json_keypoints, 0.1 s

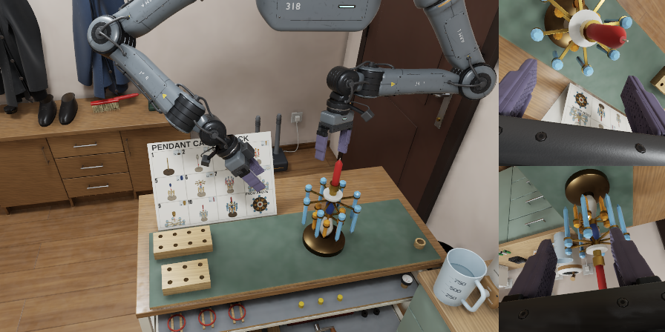R 247 -154 300, 1 62 -79, -100 2 0, 60. L 181 62 342, 25 -5 -97, 59 -78 19, 94. Base. Camera 1083 -220 1016, -78 4 -63, 3 100 2
{"right": {"points": [246.1, -227.8, 394.2, 287.4, -154.4, 299.8, 207.5, -153.1, 299.8]}, "left": {"points": [151.2, 68.5, 458.0, 214.6, 17.6, 352.9, 147.1, 106.8, 330.8]}, "base": [0.0, 0.0, 0.000]}

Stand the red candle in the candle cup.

{"right": {"points": [246.1, -227.6, 394.2, 287.4, -154.3, 299.8, 207.5, -152.9, 299.7]}, "left": {"points": [131.1, 80.4, 442.1, 201.4, 30.7, 341.0, 113.1, 96.4, 311.5]}, "base": [0.0, -0.2, 0.000]}
